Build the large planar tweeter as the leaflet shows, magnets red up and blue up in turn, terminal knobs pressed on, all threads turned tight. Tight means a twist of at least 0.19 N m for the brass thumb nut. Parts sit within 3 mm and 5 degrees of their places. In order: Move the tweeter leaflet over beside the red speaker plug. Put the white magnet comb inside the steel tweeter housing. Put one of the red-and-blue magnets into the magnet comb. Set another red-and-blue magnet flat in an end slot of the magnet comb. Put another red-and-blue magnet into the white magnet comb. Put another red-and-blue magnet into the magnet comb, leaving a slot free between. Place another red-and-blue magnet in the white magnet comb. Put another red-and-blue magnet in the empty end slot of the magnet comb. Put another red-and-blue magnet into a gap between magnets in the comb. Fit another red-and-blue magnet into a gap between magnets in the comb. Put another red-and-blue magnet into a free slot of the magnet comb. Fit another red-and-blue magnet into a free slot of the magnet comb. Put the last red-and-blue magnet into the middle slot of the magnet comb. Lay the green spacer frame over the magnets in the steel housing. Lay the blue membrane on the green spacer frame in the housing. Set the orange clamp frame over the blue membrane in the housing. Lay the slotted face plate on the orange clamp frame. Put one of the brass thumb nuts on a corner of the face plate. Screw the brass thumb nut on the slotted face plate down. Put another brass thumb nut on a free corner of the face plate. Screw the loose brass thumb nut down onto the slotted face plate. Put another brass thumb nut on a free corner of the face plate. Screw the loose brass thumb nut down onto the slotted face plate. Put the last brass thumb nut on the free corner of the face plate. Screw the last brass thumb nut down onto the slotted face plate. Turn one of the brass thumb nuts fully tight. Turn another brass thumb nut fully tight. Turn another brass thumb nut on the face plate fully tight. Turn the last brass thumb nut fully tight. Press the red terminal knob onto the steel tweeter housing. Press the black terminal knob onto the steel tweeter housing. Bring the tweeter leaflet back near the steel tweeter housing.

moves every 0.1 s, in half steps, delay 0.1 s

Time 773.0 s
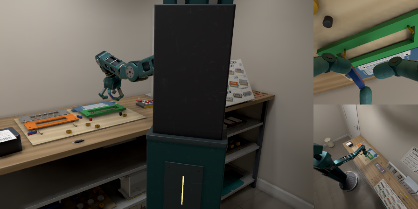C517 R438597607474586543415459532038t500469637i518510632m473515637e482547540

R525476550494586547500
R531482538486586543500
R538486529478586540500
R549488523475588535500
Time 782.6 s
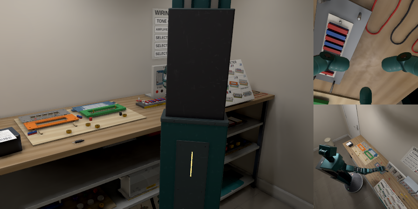C517 R524597661491598484552491415051t500466639i529517639m471517639e541563594

B497500514
B496500524
B494500534
R496500499 B492500543
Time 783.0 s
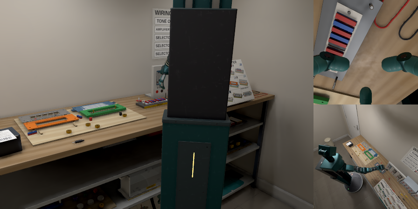C517 R514597658492598484557491418051t500466639i529517639m471517639e535563592

B490500551
B489499559
B488499565
B487499570
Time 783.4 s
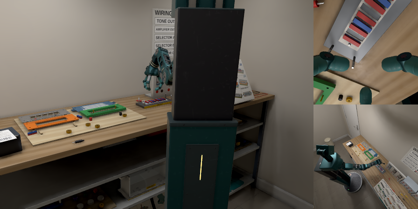C517 R487598646495598483570491429051t500466639i529517639m471517639e519563585

B486499575
B486499579
R498498498 B485499581
B485499582
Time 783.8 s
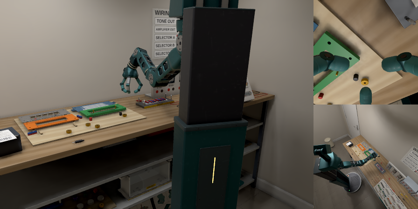C517 R455598624499598482584491447051t500466639i529517639m471517639e501563571

B485499583
B485499581
B485499578
R502500501 B486499574
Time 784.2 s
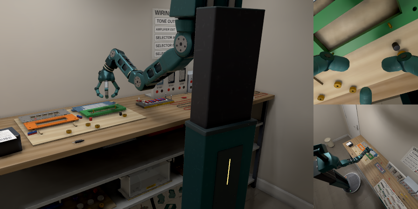C517 R428597593503598482595491469051t500466639i529517639m471517639e485563553

B487499570
B488499563
B489499556
R501500503 B491499548
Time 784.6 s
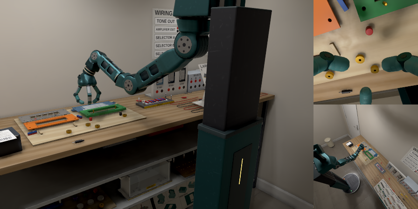C517 R413597564507598483599491488051t500466639i529517639m471517639e476563536

R502500504 B493499539
B494499529
B496500520
R502500501 B498500511
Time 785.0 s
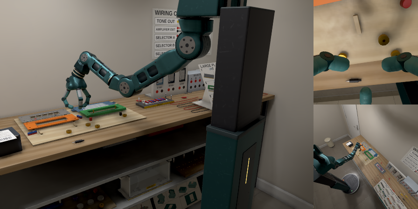C517 R407597549508598484600491498051t500466639i529517639m471517639e473563527

B503500507
R500502503 B515500517
R497502503 B531500534
R492506503 B544501550
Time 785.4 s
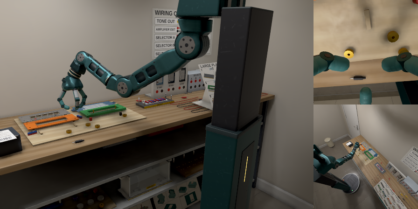C517 R400596545508598485600492503051t500466639i529517639m471517639e466563527

R489508503 B552502561
B555503565
R499500496 B552503561
B544502551
